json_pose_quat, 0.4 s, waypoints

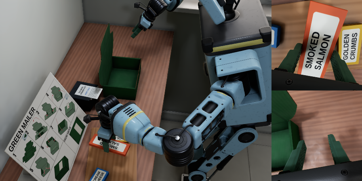R 459 -340 1016, 58 1 -81, -1 -100 -2, 44. L 488 343 917, 1 0 -100, -25 -97 0, 57. Base. Camera 314 1189 1982, 6 -74 -67, -100 -10 2
{"right": {"position": [0.459, -0.340, 1.016], "rotation": [0.006, -0.952, 0.008, -0.305], "gripper": 0.044}, "left": {"position": [0.488, 0.343, 0.917], "rotation": [0.001, 0.992, -0.127, 0.004], "gripper": 0.057}, "base": [0.000, 0.000, 0.000]}

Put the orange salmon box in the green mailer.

{"right": {"rotation": [0.006, -0.954, 0.008, -0.300]}, "left": {"position": [0.482, 0.280, 0.959], "rotation": [0.004, 0.960, -0.280, 0.001], "gripper": 0.055}}
